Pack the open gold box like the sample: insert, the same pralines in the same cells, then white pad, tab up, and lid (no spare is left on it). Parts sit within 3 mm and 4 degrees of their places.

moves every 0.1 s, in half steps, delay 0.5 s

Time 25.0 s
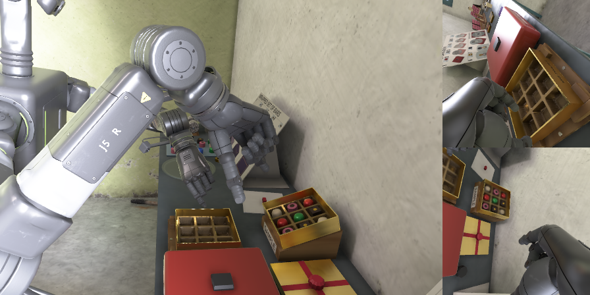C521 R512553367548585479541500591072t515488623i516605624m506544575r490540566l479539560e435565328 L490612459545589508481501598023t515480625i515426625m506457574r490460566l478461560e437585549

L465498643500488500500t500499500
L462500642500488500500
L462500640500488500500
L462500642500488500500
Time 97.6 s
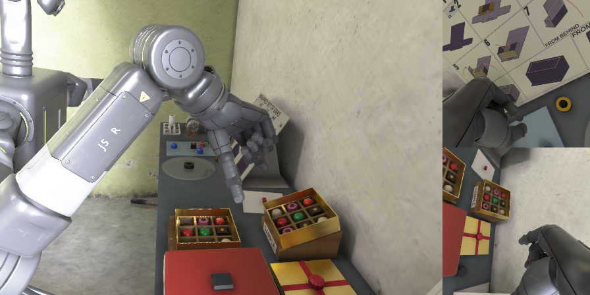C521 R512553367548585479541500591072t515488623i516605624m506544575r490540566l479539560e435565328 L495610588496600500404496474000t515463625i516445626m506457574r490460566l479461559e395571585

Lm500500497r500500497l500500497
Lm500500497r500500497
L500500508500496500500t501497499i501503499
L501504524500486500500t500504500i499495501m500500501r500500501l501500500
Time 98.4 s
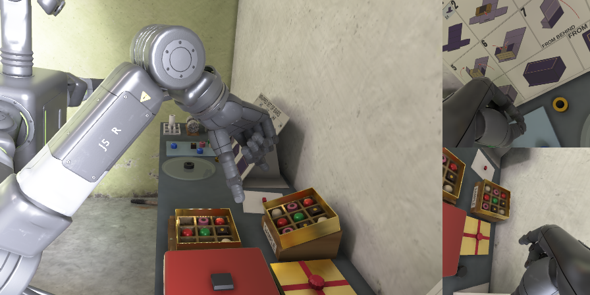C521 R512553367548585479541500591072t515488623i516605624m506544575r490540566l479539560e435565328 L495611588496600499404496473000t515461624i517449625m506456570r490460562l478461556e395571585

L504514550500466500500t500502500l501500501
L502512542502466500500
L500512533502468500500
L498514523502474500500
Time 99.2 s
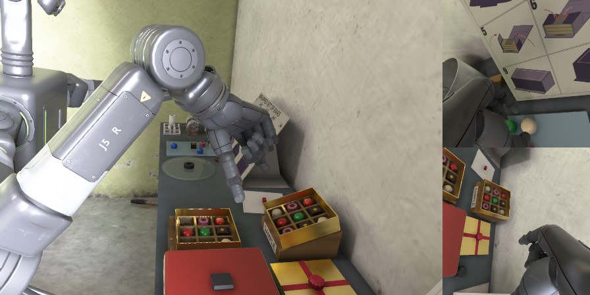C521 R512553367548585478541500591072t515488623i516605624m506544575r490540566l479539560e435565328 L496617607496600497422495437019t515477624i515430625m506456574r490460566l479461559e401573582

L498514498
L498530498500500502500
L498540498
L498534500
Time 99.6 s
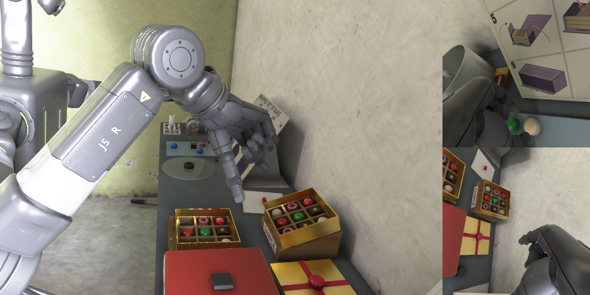C521 R512553367548585478541500591072t515488623i516605624m506544575r490540566l479539560e435565328 L496619609497600497428496431019t515477624i515430625m506456574r490460566l479461559e401574582

L498522500
hold
hold
hold
Lt500494500i500505500
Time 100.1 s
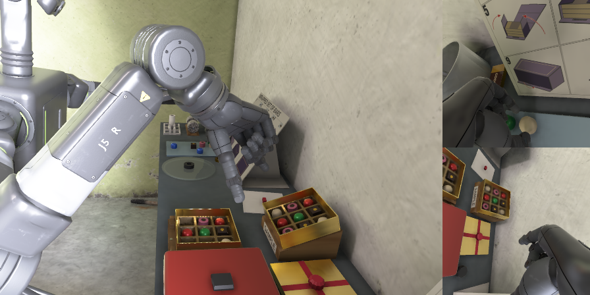C521 R512553367548585478541500591072t515488623i516605624m506544575r490540566l479539560e435565328 L496625609496600497428495431019t515477624i515430625m506456574r490460566l479461559e402576581

hold
Li500505500
Lt500495500i500506500
Lt500499499i500503499
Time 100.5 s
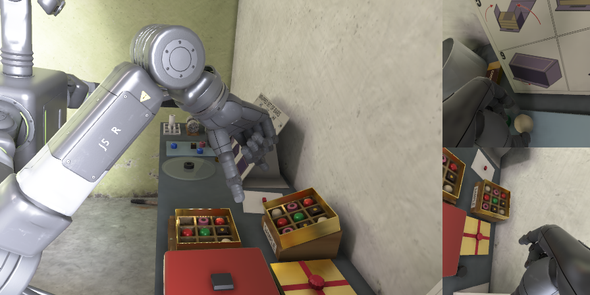C521 R512553367548585479541500591072t515488623i516605624m506544575r490540566l479539560e435565328 L496627609496600497428495431019t515477624i515430625m506456574r490460566l479461559e402576581

Lt501495498i501506498m500500498r500500499l500500499
Lt500493498i501507498m500500497r500500497l500500497
Lt501492498
L498484498m500500497r500500497
L498460498500502500500m500500497r500500497l501499498
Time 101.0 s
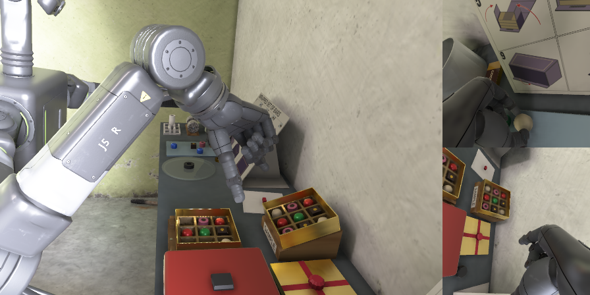C521 R512553367548585478541500591072t515488623i516605624m506544575r490540566l479539560e435565328 L496627609496600497428495431011t515471625i515434626m506457574r490460566l479461559e402576581

L497432484500508498500m500500497l501499498e492472510
L496416458500518498500t500494499i501507498m500500497r500500497l500499498
L491426420500526500500
L490456386500530500500m500500497r500499498l500500498
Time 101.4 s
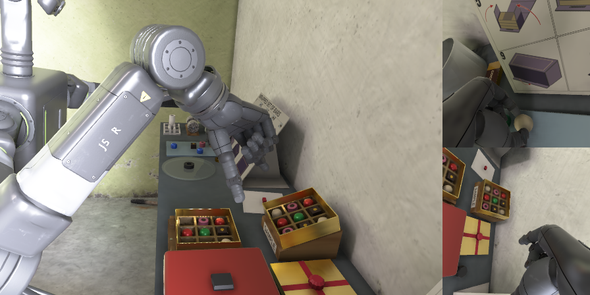C521 R512553367548585478541500591072t515488623i516605624m506544575r490540566l479539560e435565328 L496627609496600497428495431010t515471624i515436625m506456572r490460563l479461557e402576581

L488482364500530500500
L488496356500532500500
L488498354500534502500i501506499m500499498r499499499l500499499
L488500354498536502500e511504496
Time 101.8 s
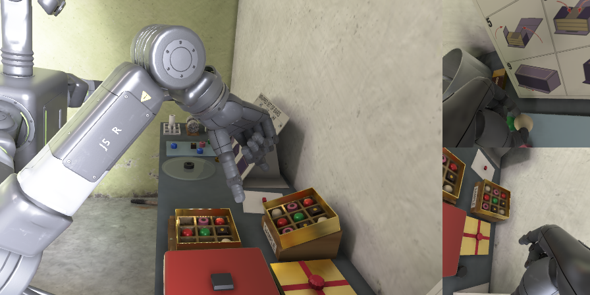C521 R512553367548585478541500591072t515488623i516605624m506544575r490540566l479539560e435565328 L496614603497600497423496437010t515471624i515436625m507456568r491460560l479460554e399571583

L488498354498538500500e519504492
L486498354498540500500t501492498i501507498r500499499e526508489
L486498354498540500500e537514483
L487500358498540500500e545514479
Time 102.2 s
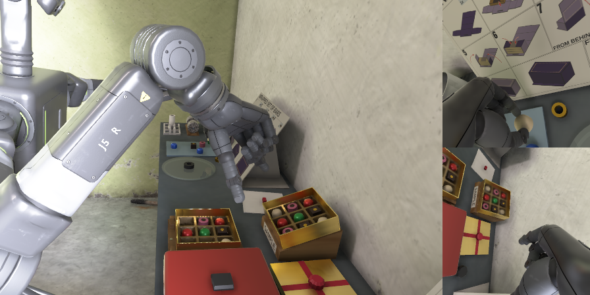C521 R512553367548585478541500591072t515488623i516605624m506544575r490540566l479539560e435565328 L494610577497600499411497455010t515471624i515436625m507456566r491459558l479460553e397572584

L488498356500540500500e554514473
L489498358500540500500
L486498356498538500500
L486498356498538500500
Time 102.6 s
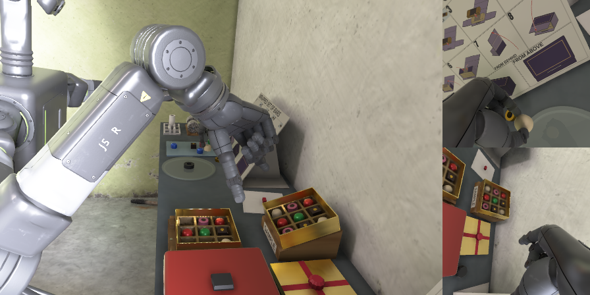C521 R512553367548585479541500591072t515488623i516605624m506544575r490540566l479539560e435565328 L491610548496600500402496480010t515471624i515436625m507455564r490458557l478459552e402574582

L487498358500538500500
L487496358500538500500e573510437
L487498358498536500500e574506431
L487498358498534500500
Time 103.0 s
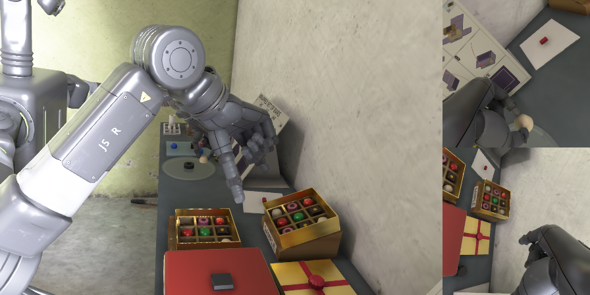C521 R512553367548585478541500591072t515488623i516605624m506544575r490540566l479539560e435565328 L489611519496600501400496507010t515470624i515436625m507455564r490458557l478459552e414577575

L487498358498530500500
L487496358500528498500
L487502370500524498500
L488514386500522498500
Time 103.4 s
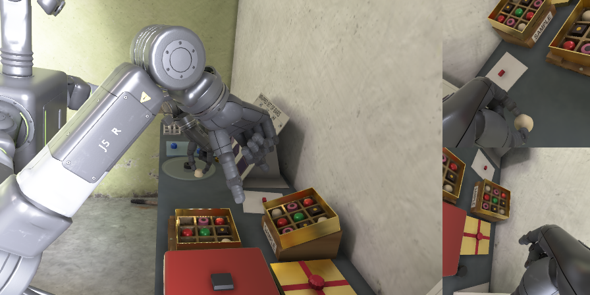C521 R512553367548585479541500591072t515488623i516605624m506544575r490540566l479539560e435565328 L487610490496600502406495533010t515470624i515436625m507455564r490458557l478459552e429579562

L491528420498514500500
L494546458e504522469
L497552486e494524491
L498548498
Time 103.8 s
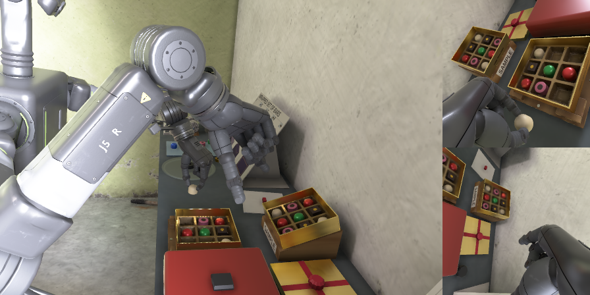C521 R512553366548585479541500591072t515488623i516605624m506544575r490540566l479539560e435565328 L484610461496600503415495552010t515470624i515436625m507455564r490458557l478459552e442581543

L498532502
L498514502500500498500
hold
hold
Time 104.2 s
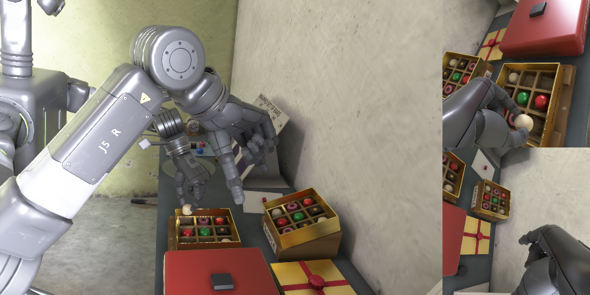C521 R512553366548585479541500591072t515488623i516605624m506544575r490540566l479539560e435565328 L483618447496600503419495559010t515470624i515436625m507455564r490458557l478459552e444585535

hold
hold
hold
L499496504
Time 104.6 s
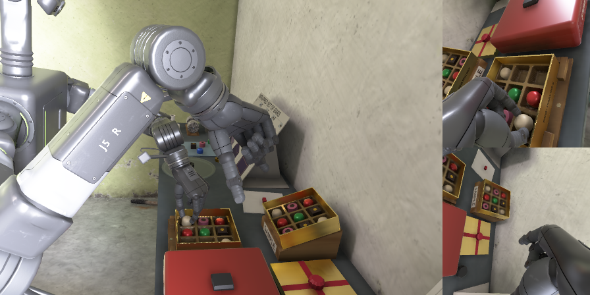C521 R512553367548585479541500591072t515488623i516605624m506544575r490540566l479539560e435565328 L483624447497600503419496559010t515470624i515436625m507455564r490458557l478459552e443587535

hold
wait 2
L496500503t500496499i500504499
Lt499500500i500501500
L496502503t500501500i500499500
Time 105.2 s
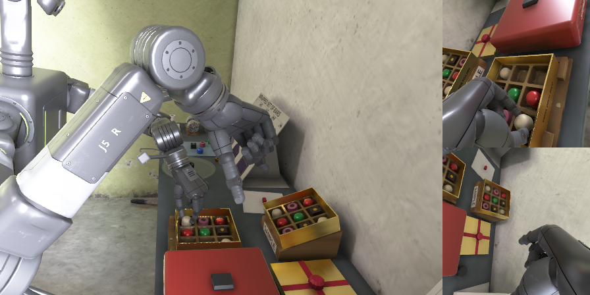C521 R512553366548585479541500591072t515488623i516605624m506544575r490540566l479539560e435565328 L483623447497600503419496559010t515470624i515436625m507455564r490458557l478459552e443587536

Lt500502500i500498500
Lt500502500i500498500
L498496502t500503500i500497500m500500502r500500502l500500502
L498494502m500499504r500501504l500502503
L498488500i500498500m500502507l501502503
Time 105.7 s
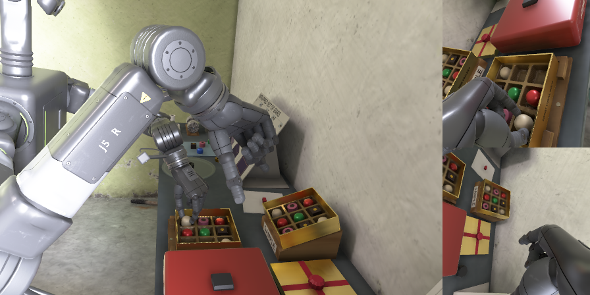C521 R512553367548585479541500591072t515488623i516605624m506544575r490540566l479539560e435565328 L483624447497600503419496559011t515472624i515435626m507455564r490458557l478459552e443588536

L498468500t500501500m500502505l500501502
L497446507m500501505r500500502l500500502
L496432533496494501500r500500502l500500502
L495436566492488502500
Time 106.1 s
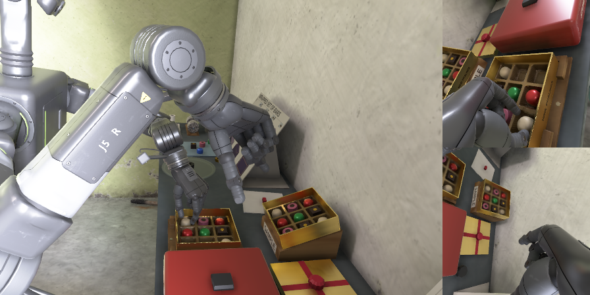C521 R512553366548585479541500591072t515488623i516605624m506544575r490540566l479539560e435565328 L483624447497600503419496559015t515474624i515432625m507455566r490458559l478459554e443588536

L494454607490484500500m499500502r500500502l500500502
L491478634490484500500r500500502e434492611
L490496647490484502500r500500502l500500502
L490500649488482502500l501500501
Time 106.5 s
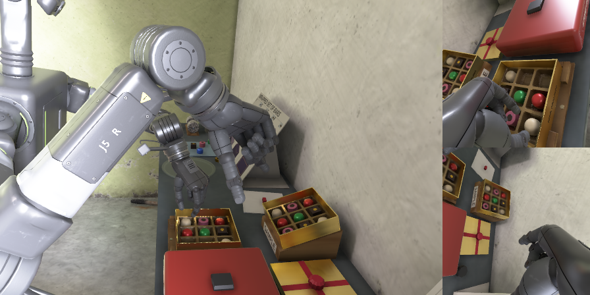C521 R512553366548585479541500591072t515488623i516605624m506544575r490540566l479539560e435565328 L483615449497600502419496558016t515475624i515431626m507457572r490459562l478460557e444584537

L490502649488480502500r500501501
L490502649488480502500r500501501
L490502647488478502500
L490502649486478501500e381468568
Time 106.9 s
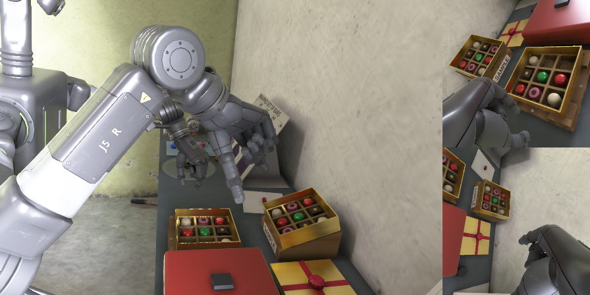C521 R512553367548585479541500591072t515488623i516605624m506544575r490540566l479539560e435565328 L482609473497600494412500548016t515475624i515431626m506457574r490459565l478461559e432582558

L490502651486478501500
L490500651486478501500
L490502649486476503500
L492502646486476503500
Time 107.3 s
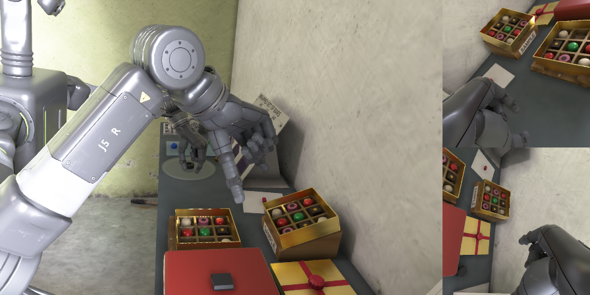C521 R512553367548585479541500591072t515488623i516605624m506544575r490540566l479539560e435565328 L480610502497599485407502535016t515475624i515431626m506457574r490460566l479461559e409581577

L492502648486478503500
L492502646488480500500
L490502649488480500500
L489502645488480500500
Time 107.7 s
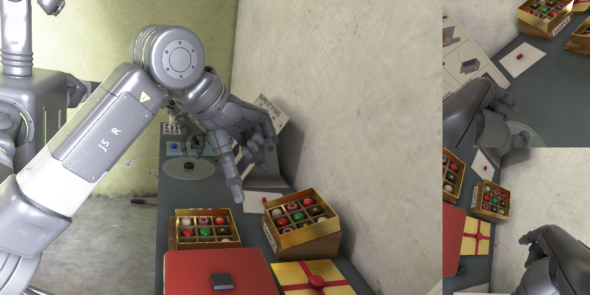C521 R512553367548585479541500591072t515488623i516605624m506544575r490540566l479539560e435565328 L479610532499597475402504520016t515475624i515431626m506457574r490460566l479461559e387573586

L490502647490480502500
L491504642492484502500
L491510634492486502500
L492520618494488501500e524514497
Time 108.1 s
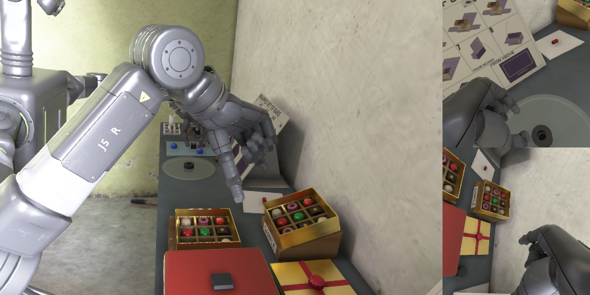C521 R512553367548585479541500591072t515488623i516605624m506544575r490540566l479539560e435565328 L477611561502594466400504505016t515475624i515431626m506457574r490460566l479461559e375567588

L493532581496492501500e524514497
L497536545498496500500
L497526517500498500500
L499508504
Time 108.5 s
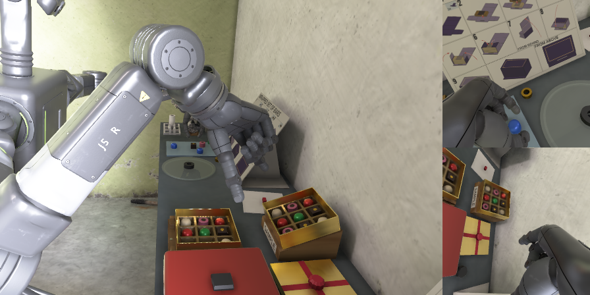C521 R512553367548585479541500591072t515488623i516605624m506544575r490540566l479539560e435565328 L476612590506592460400503493016t515475624i515431626m506457574r490460566l479461559e374567588

hold
hold
hold
hold
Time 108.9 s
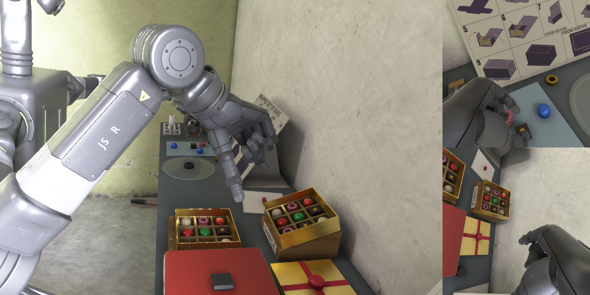C521 R512553367548585478541500591072t515488623i516605624m506544575r490540566l479539560e435565328 L475619601507590458401503489016t515475624i515431626m506457574r490460566l479461559e378570588

L500498498
L501498496
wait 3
L498514498t500502500i499498500
L498530498
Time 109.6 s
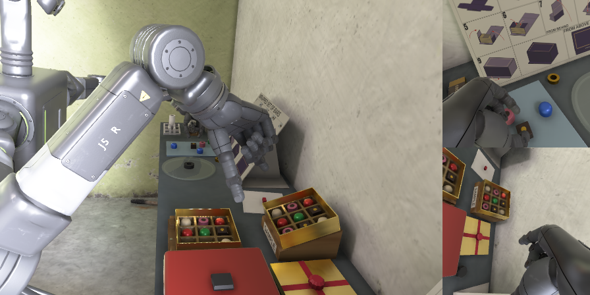C521 R512553367548585478541500591072t515488623i516605624m506544575r490540566l479539560e435565328 L475619601508591459401503489016t515475624i515431626m506457574r490460566l479461559e378570588

L498540498
L498534500
L500520500500498500500
hold
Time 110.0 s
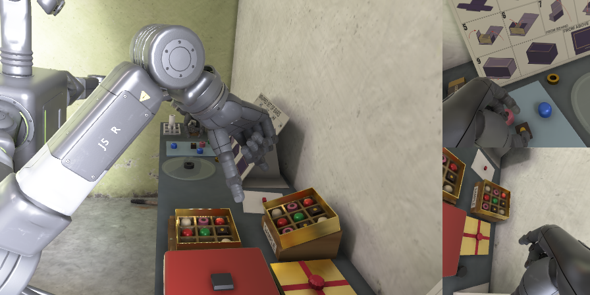C521 R512553367548585478541500591072t515488623i516605624m506544575r490540566l479539560e435565328 L475619601508591459401503489016t515475624i515431626m506457574r490460566l479461559e378570588

hold
L498498498
hold
Lt500495500i500506500
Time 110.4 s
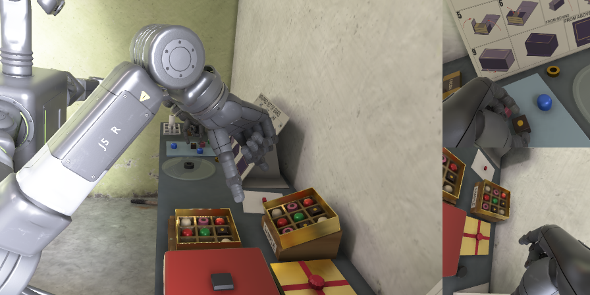C521 R512553367548585478541500591072t515488623i516605624m506544575r490540566l479539560e435565328 L475626601508591458401503488019t515477624i515429626m506457574r490460566l479461559e378573587

hold
Li500506500
Lt500496500i500507500
Lt500499500i500502499
Lt501497499i501505498
Lt501493498i501507497m500500497r500500497l500500498
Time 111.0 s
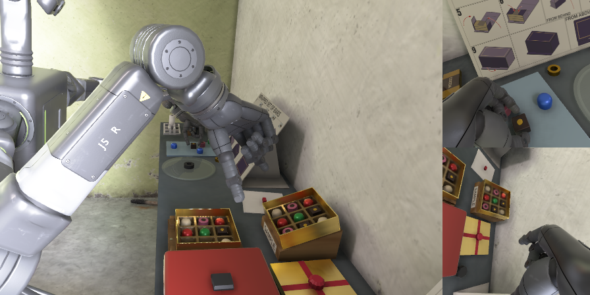C521 R512553367548585478541500591072t515488623i516605624m506544575r490540566l479539560e435565328 L475627601508591458401503488016t515475624i515432626m506457574r490460566l479461559e378573587

hold
L500484498i501506499r500500497l501500497
L500460498m500500497r500500497
L501434484m500500497r500500497l501499498
